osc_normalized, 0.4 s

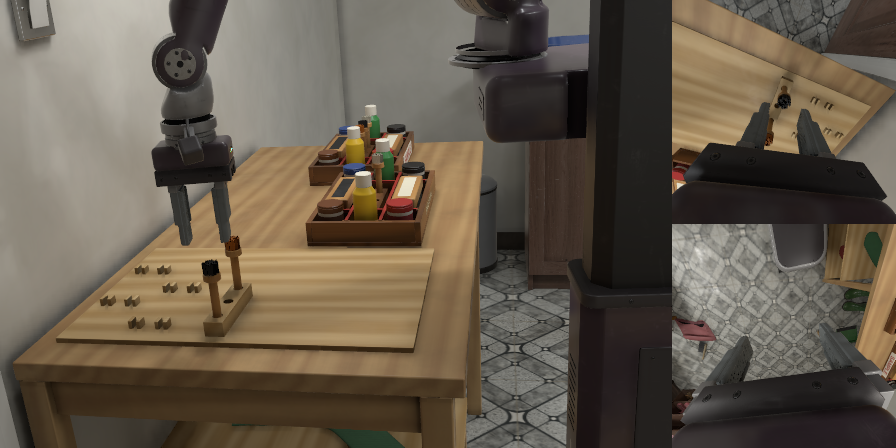R 310 -158 354, 0 0 -100, 0 100 0, 94. L -71 582 151, 0 -1 -100, -9 100 -1, 40. Base. Camera -994 297 480, 94 11 -33, 9 -99 -8

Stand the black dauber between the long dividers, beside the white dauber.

[0.000, 0.000, 0.000, 0.000, 0.000, 0.000, -1.00, -0.007, 0.001, -0.178, 0.000, 0.000, 0.000, 0.14, 0.000, 0.000, 0.000]
